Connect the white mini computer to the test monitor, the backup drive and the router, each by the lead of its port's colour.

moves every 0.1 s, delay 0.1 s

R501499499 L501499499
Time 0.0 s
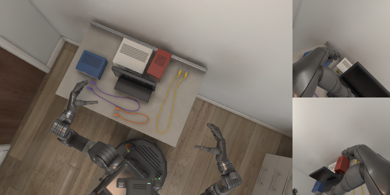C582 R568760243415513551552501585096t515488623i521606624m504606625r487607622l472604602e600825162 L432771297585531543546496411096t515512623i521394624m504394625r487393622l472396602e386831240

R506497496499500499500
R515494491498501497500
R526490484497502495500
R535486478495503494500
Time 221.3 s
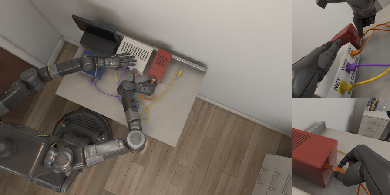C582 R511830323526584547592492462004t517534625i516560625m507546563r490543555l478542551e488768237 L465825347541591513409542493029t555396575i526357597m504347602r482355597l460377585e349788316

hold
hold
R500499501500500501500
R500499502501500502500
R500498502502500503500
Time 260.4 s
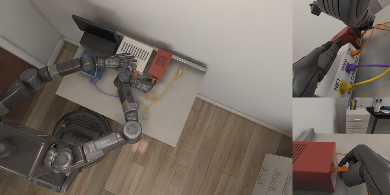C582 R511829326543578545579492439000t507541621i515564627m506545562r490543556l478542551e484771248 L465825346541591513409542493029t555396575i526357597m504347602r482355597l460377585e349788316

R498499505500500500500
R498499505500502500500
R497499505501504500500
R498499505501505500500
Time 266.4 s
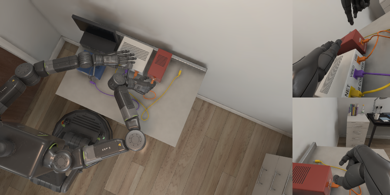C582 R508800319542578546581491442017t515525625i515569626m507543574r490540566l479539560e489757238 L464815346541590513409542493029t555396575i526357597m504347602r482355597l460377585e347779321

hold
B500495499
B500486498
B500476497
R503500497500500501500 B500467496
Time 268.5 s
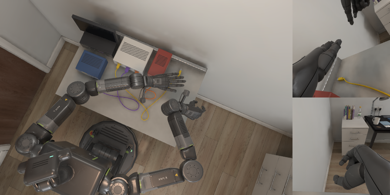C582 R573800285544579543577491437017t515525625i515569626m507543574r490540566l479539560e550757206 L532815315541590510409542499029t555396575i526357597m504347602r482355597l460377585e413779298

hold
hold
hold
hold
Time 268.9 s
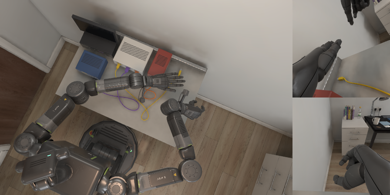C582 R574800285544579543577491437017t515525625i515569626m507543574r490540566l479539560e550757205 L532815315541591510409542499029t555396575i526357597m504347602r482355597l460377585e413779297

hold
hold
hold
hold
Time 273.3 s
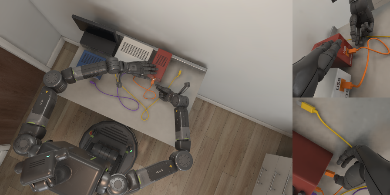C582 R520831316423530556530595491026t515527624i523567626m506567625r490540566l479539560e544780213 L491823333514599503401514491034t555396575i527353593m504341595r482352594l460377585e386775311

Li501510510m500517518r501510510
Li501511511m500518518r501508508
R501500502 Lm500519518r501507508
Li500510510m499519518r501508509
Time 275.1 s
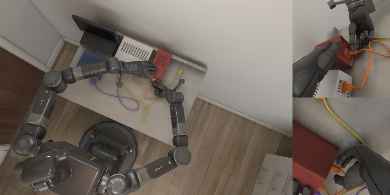C582 R512831321422530555531595491025t515527624i523567626m506566625r490540566l479539560e542780219 L492822333516599503402516491030t555396575i527358598m504346601r483357599l460377585e386774311

Li501506506m500521518r501506506
Rt500501500i500497500m500499500 Lm500522518
Rt500505500i500494499m500494499 Lm500522519r501506506
Ri500493499 Lr501505506
Rt500504500i500494500m499494500 Li500506506
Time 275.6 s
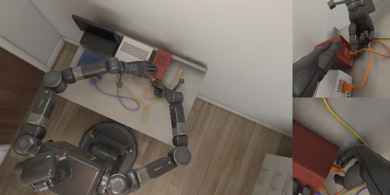C582 R512831321422530555530595491019t515529624i523563625m507562625r490540566l479539560e542780219 L492822333515599503402516491030t555396575i527357598m504346601r483357599l460377585e386774311

R500500501501500500500t500504500m499495500 Lm499523520r501504505
Rt500504500i500495500m500495500 Li500506506r501504504
Rt500504500i500499500m500495500 Lr501504504
Rt500504500i500501500m500495500 Li500505506
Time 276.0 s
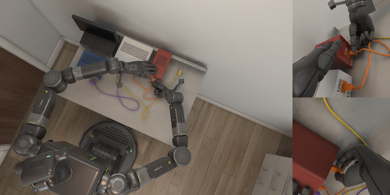C582 R512832321422529556530595492009t515534624i524558626m506556625r490540566l479539560e542780218 L492822333515599503402516491030t555396575i527357597m504345600r483356599l460377585e386774311

R499499501t501515495i499491497m499493496r500500499l500500499 Lm500524521r501503504
Rt505537481i496479491m499482489r500500497l501500498 Li500506506
Rt509551464i494470485m498474482l501500497 Lm500525521r501503504
Rt509551462i494469483m499473481r500500497 Lm499526522r501505505
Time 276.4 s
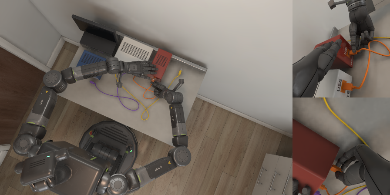C582 R512831321422529556530595492003t515537624i522557625m505554625r490540564l479539558e542780218 L492822333515599503402516491031t555396575i527357597m504345600r483355598l460377585e386774311

Rt507545470i496473486m499477485r500500497l501501497 Li500506505r501507507
Rt505540476i495476488m499479487r500500497 Lr501506506
Rt505540477i495476489m498479488r500500497l500500498 Lm500526522r501503502
Rt506542475i494475488m498478487r500500497l500500498 Li501504505m500527522
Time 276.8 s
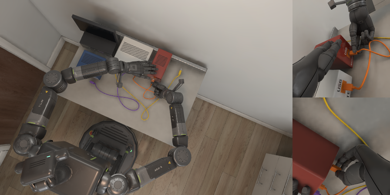C582 R512831321422529556530595492003t516538624i525556626m506554625r490540561l479540555e542780218 L492822333515599503402516491030t555396575i527358597m504346601r482356599l460377585e386774311

Rt506544472i493473487m498476485l500500498
Rt505541476i494475488m498478487r500501498l500501498 Lr500502503
Lm500528522
Rt506543475i494475488r499501499l500501499
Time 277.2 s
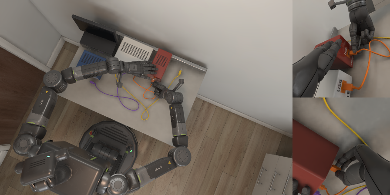C582 R512831321422529556530595492003t516538624i525556626m506554625r491540558l479540552e542780218 L492822333515599503402516491030t555396575i527357597m504345600r482356598l460377585e386774311

R500499502499500500500t508549467i492471485m498474483r499501499l500501499
R500498502497500501500t509553461i491468482m497471480 Lm500529523
R500498503496501502500t509553460r500501499l500501499 Lr501502502
R501497504496502502500r500502499
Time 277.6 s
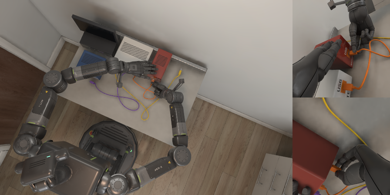C582 R512831321422530555529595490002t516537624i525556626m506553625r490541557l478541551e542780219 L492822333515599503402516491030t555396575i527357597m504346601r482356598l460377585e386774311

R501497505497502502500i491468482
hold
R501498505 Li501504504
R501498505500501500500
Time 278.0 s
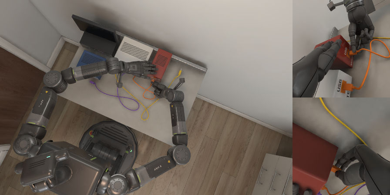C582 R512831321422531555527595485002t516537624i524555626m506553625r490543556l478542551e541780220 L492822333515599503402515491030t555396575i527357597m504346601r482356598l460377585e386774311

hold
Li501503504r501501501
hold
R502497508 Lm501529523
R504496511500503500500 Li501503503
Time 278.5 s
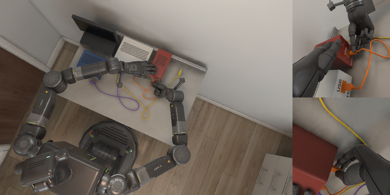C582 R512831321422531555527595485002t515537624i524555626m506553625r490543556l478542551e541779221 L492822333515599503402515491030t555396575i527357597m504346600r482355598l460377585e386774311

R506495514500504500500 Li501504504
R507494516500505500500 Li501503503r500501502
R507493516
hold
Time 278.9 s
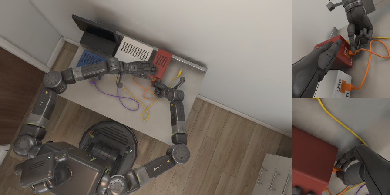C582 R513831322424532556526595482002t514537624i524555626m506553625r490543556l478542551e540779223 L492822333515599503402515490031t555396575i526357597m503345600r482355598l460377585e387774311

R503496510502500500500 Lr501504504
R501498503504498499500 Lr501505504
R500498501504498499500 Lm502529523r500503503
Lr500501501
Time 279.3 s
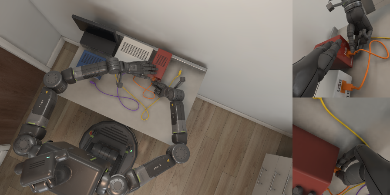C582 R513831322423531555527595485002t515537624i524555626m506553625r490543556l478542551e541780222 L492822333515599503402515491030t555396575i527357597m504345600r483356598l460377585e386774311

Lr500501501
R499498503 Lr499501501
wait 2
R500499502
R500499502500499500500 L494520500
R500500501
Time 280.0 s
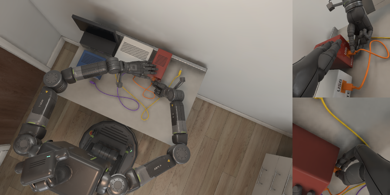C582 R513831322423530555527595485002t516537624i524555626m506553625r490543556l478542551e541780221 L492822334515599503402516491030t555396575i527357597m505345600r483355597l460377585e386774311

Lr499502501
R500500501500500500500 Li500503503r498502501
Lm500529523r498502502
hold
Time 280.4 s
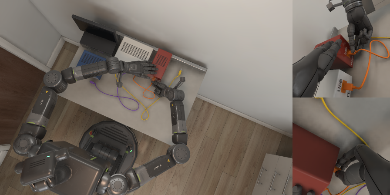C582 R513831322422530555527595485002t516537624i524555626m507553625r490543556l478542551e541780221 L492822334515599503402516491030t555396575i527357597m505345600r482356597l460377585e386774311

Li499503503
Lr500502503
hold
R499500501 Li499504504m500529523r500501502
R499500500 Lr500501501
Li500503504
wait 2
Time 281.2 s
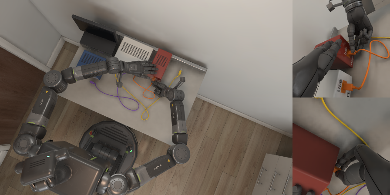C582 R513831322422531555527595485002t516537624i525555626m507553625r490543556l478542551e541780221 L492822334515599503402516491030t555396575i527357597m505345600r482355597l460377585e386774311

R500500501t509553462i491469482m497473481 Li499503504
R500500502t505540478i495480490m498483489r500499502l500499501 Lr501501501
Rt500511495i498499497m499501497r500499504l501498505 Li499503503
Rt499494500i500509499m500511500r500498509l501497506 Li499502503
Rt500492500i502508499m500511500l501498507
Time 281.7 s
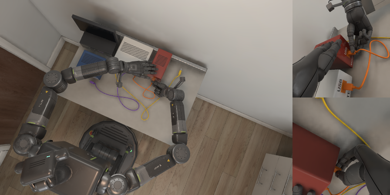C582 R512831322422530555527595485007t515536624i523559625m506557624r490541561l479540555e541780222 L492822334515599503402516491031t555396575i527356597m505345600r482355597l460377585e386774311

R502500499t500491501i501507500m501509501 Lm499529523
R508496494t500495500i500503500m500503500r500500502l500500502 Li499505505
R514489488499499498500t500499500i500500501 Lr501501502
R511471485497497494500i500499500m500499500 L496515500
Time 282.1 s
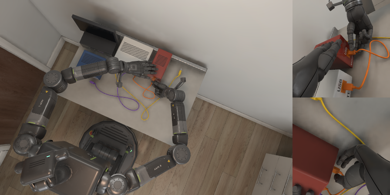C582 R515830320422531554528595485022t515528624i524565625m506565625r490541566l479539559e542779219 L492822334515599503402516491030t555396575i526357597m504345600r482355597l460377585e386775311

R504453485496496490500 L497509500i500503503
R498442490495498485500 L497503500
R496443494495501483500 L497499499i500502501
R495452498494503482500 L497495499i500500499r499499499
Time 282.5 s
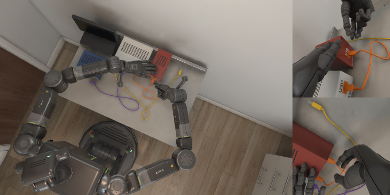C582 R517813315426545550542589481021t515529624i524564625m506565625r490541566l479539559e545770217 L493820334513599503401513491027t555396575i526359600m504349604r483356599l460377585e387773311

R495464499492503483500e496469517 L496492500i500498498
R494477500492502486500 L495488500m500523516r499499498
R495486499493501490500 L495483499i500498499m500521514r500498498e505484501
R496494499496500494500 L493475498i500499499m500514509e501481503
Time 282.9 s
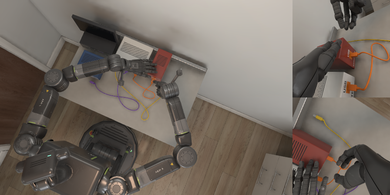C582 R516801315440564548558576471021t515529624i524564625m506565625r490541566l479539559e545758222 L492815334508600502401508491021t555396575i527358598m504364617r482356599l460377585e389770311

L491465498m501505503r500499498e497477504
R499499499 L486455498m501488493r500498498
L483452498m500481487
L483459497m500481485r500499498
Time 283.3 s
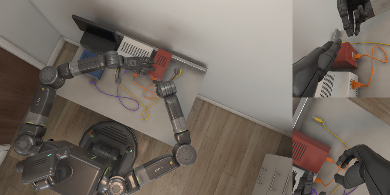C582 R516801315442567546561573470021t515529624i524564625m506565625r490541566l479539559e544756223 L487800333505600501401505491022t556396575i527357597m505362616r482355598l460377585e385759313

L487470498m500488489r500498498
L492484499m500492492
Lm500495495r500499498
Lm500497497r500498498
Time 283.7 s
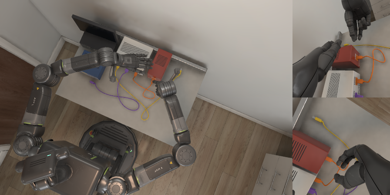C582 R515801315442567546561573470021t515529624i524564625m506565625r490541566l479539559e544756223 L484792333505600501401505491029t555396575i527357597m504348603r482355598l460377585e383756314

L499499499
Lr500499498
Lr500498498
hold
R497499498 Lr500499498
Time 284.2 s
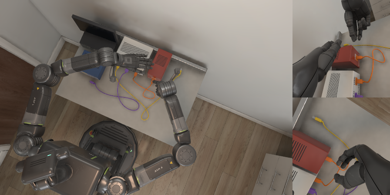C582 R515801315442567546561573470021t515529624i524564625m506565625r490541566l479539559e544756223 L484792333505600501401505491030t555396575i527357597m504346602r483356599l460377585e383756314

Lr500498498
hold
R499498499 Lr500499498
Lr499498498
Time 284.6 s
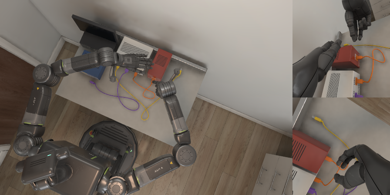C582 R515801314442567546561573470021t515529624i524564625m506565625r490541566l479539559e544756223 L484792333505600501401505491030t555396575i527357597m504346602r483355598l460377585e383756314

hold
Lr500498497 B500499499
Lr500498498 B500493497
B501483494
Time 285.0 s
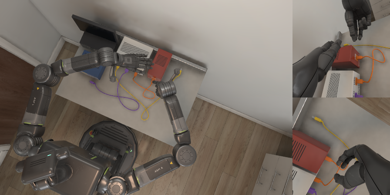C582 R515801314442567546561573469021t515529624i524564625m506565625r490541566l479539559e545756222 L485792333505600501401505491030t555396575i527357597m504346602r482356599l460377585e384756314

Lr500499498 B502472490
R504500497500500501500 Lr500498498 B502462485
B502454482
Lr500499498 B502448480
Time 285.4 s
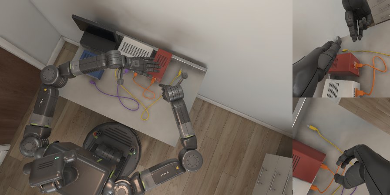C582 R527801308443568547560573468021t515529624i524564625m506565625r490541566l479539559e554756215 L497792327506600500400506493030t555396575i527357597m504346602r483356599l460377585e396756311

L499498499500500500500r500498498 B502444479
B502440477
R499499499 L499499499r500499498 B503440476
Lr500498498 B503441476
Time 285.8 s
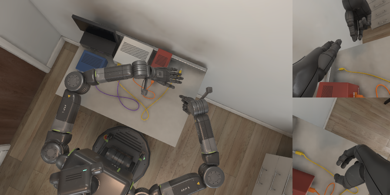C582 R560801289447567551557573463021t515529624i524564625m506565625r490541566l479539559e582756193 L531792311505600500400505501030t555396575i527357597m504346602r483355598l460377585e432756301

B502443478
Lr500499498 B502447480
Lr500498498 B502453482
B502460484
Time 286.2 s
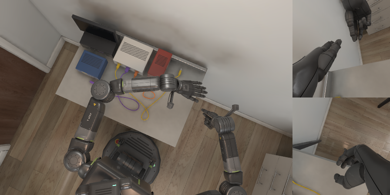C582 R587801270450567555555574460021t515529624i524564625m506565625r490541566l479539559e602756174 L560792294505600500400505507030t555396575i527357597m504346602r483356599l460377585e459756291

Lr500499498 B501468487
Lr499498498 B501479492
B501490496
Lr500499498 B501495498
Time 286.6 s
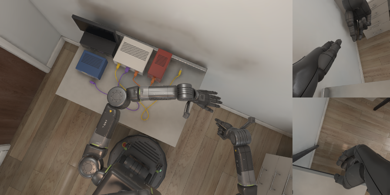C582 R601801260452567556553574458021t515529624i524564625m506565625r490541566l479539559e611756166 L574792285505600500401505510030t555396575i527357597m504346602r482356599l460377585e470756287

Lr500498498 B502490496
B505480492
Lr500498497 B508469488
Lr500498498 B510460484
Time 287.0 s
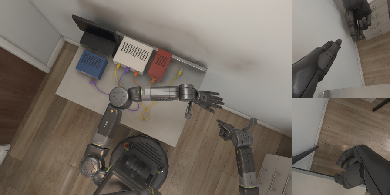C582 R605800257453568557553573457021t515529624i524564625m506564625r490541566l479539559e618756160 L579792283506600499401506512030t555396575i527357597m504346602r482355598l460377585e480756284

B512452481
Lr500499498 B513447478
Lr500498498 B514443477
B515440476
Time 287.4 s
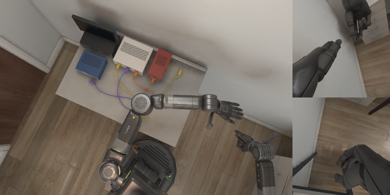C582 R632801241456567560550573454021t515529624i524564625m506564625r490541566l479539559e637756143 L607792268505600499402505518030t555396575i527357597m504346602r483356599l460377585e508756276

Lr500499498 B515440476
Lr500498498 B514442477
B513446478
Lr500499498 B512451480
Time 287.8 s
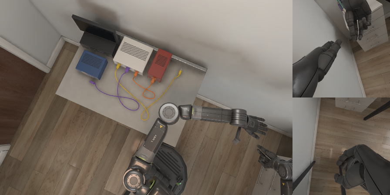C582 R657801223460567562547574451021t515529624i524564625m506564625r490541566l479539559e654756128 L634792251505600499403505524030t555396575i527357597m504346602r483356599l460377585e531756267

Lr500498498 B510459483
B509466487
Lr500499498 B506476491
Lr499498498 B504486494
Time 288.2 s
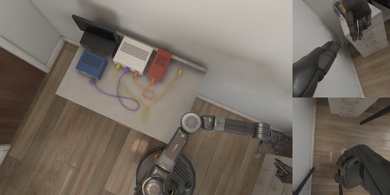C582 R678801206463567565544574449021t515529624i524564625m506564625r490541566l479539559e671756111 L657792235505600499404505529030t555396575i527357597m504346602r483355598l460377585e556756256

hold
Lr500499498
Lr500498498
hold
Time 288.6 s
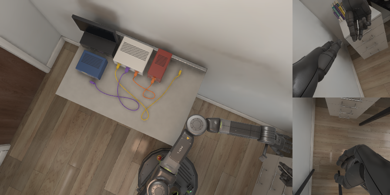C582 R679801205464567565544573448021t515529624i524564625m506564625r490541566l479539559e671756110 L658792234505600498405505530030t555396575i527357597m504346602r482356599l460377585e557756256

Lr500498497
Lr500498498
hold
Lr500499498
